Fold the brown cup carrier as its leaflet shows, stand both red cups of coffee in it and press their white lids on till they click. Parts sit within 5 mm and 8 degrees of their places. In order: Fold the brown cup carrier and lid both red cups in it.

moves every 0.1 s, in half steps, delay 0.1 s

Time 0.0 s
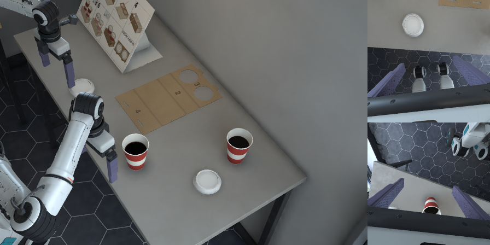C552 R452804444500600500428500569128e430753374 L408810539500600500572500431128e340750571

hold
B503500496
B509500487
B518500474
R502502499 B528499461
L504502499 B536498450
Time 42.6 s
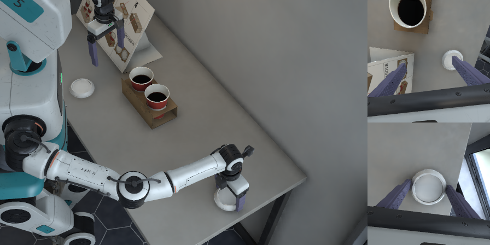C552 R556855453512599508558500419095e480787415 L445823579500600500436500423121e393769631

R468444545501488502500
R453452565499482502500
R444464578501478502500
R442470583500478500500e503500510
R440470583501478502500e506498519
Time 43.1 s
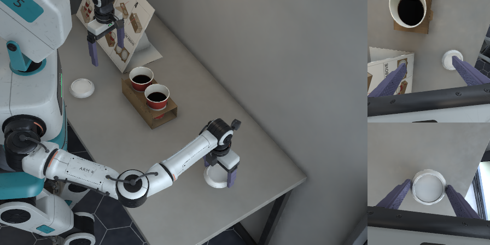C552 R544843470511599510571499429095e481784414 L445823579500600500436500423121e393769631

R440470583501476502500e508494525
R442470583501476502500e506494527
R440470583501478502500
R440470583500478500500
R442468583500476500500
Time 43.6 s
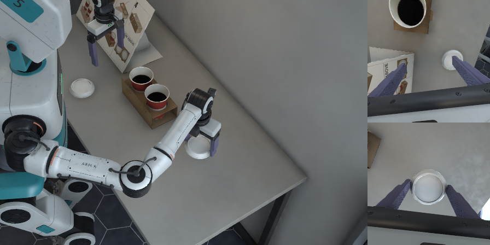C552 R527835493508599512584500446095e483782423 L445823579500600500436500423121e393769631

R442470583501476502500
R442470583501478502500
R440470583500478500500
R440472583500476500500
R442474583502476499500
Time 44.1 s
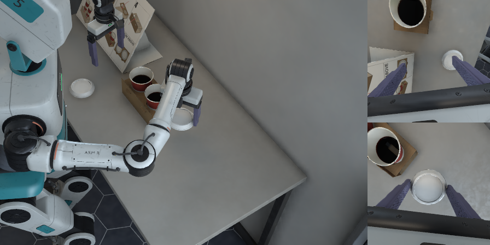C552 R511826516505599513594500466095e484777438 L445823579500600500436500423121e393769631

R443478580502478501500
R446480575501480502500
R459486558500484500500
R472492538502488499500
R487496519502494499500
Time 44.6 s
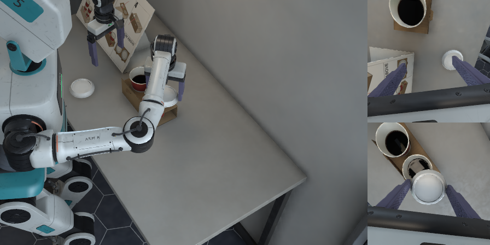C552 R499822533502599514598500482095e482774452 L445823579500600500436500423121e393769631

hold
hold
hold
R490506516
R480510531
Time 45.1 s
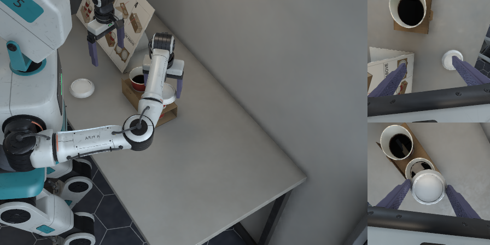C552 R497822535502599514599500483095e482774454 L445823579500600500436500423121e393769631

R475516541
R475522541
R483530526
R492532509
R498526501
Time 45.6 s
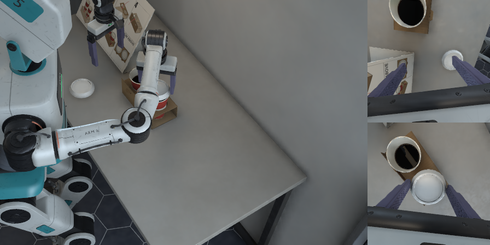C552 R492829543502599514599500483095e480777461 L445823579500600500436500423121e393769631

R502518499
R501516502
R501520502
R501528502
R501534502
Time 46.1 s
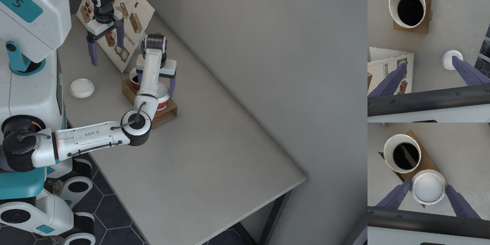C552 R492831543503599514599500483095e480778460 L445823579500600500436500423121e393769631

R501534502
hold
hold
hold
R500514500
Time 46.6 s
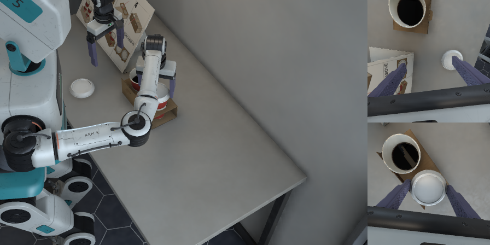C552 R492832543503599515598499483095e480779460 L445823579500600500436500423121e393769631

R500502500500500500500
R499492498
R501486496
R499486498
hold
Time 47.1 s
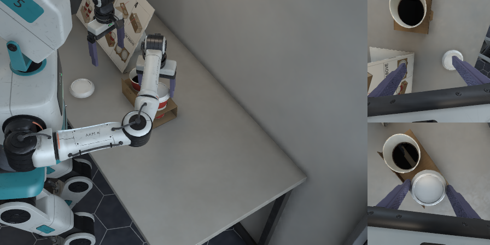C552 R493831542503599515598499483095e480778459 L445823579500600500436500423121e393769631

hold
hold
R499504498
R500510500
R500510500
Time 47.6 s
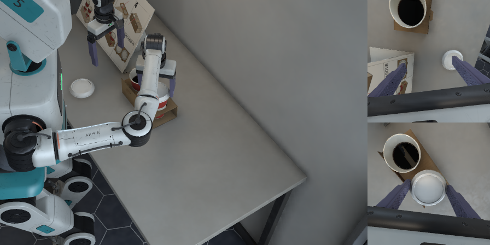C552 R493832542503599515598499483095e480778459 L445823579500600500436500423121e393769631

R500506500500500500521
hold
hold
hold
hold
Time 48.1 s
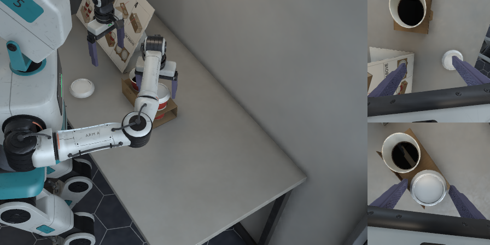C552 R493832542503599515598499483116e480779459 L445823579500600500436500423121e393769631

hold
R500498500
R500482500
R502462499
R506444492
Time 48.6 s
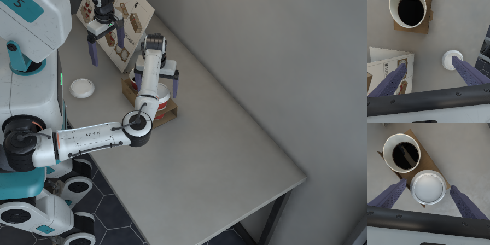C552 R493828542503599515598499483116e480776459 L445823579500600500436500423121e393769631

R513438479
R531452457
R545468436
R554478423e514502442
R556480418
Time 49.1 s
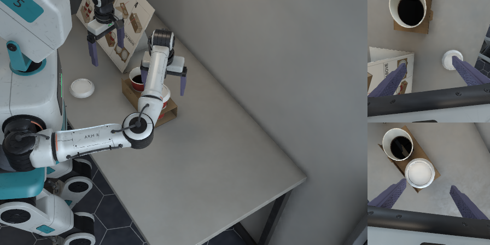C552 R502817529503599515598499483116e483772449 L445823579500600500436500423121e393770631

R555482420
R551482428
R539486444
R526492463
R513496481
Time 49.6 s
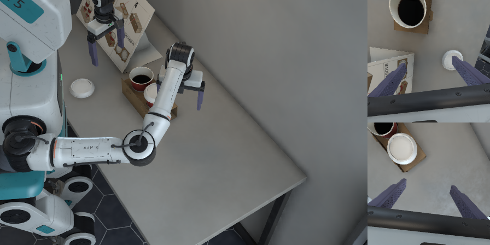C552 R514813512503599515599499483116e484771437 L445823579500600500436500423121e393770631

hold
hold
hold
hold
B498500500
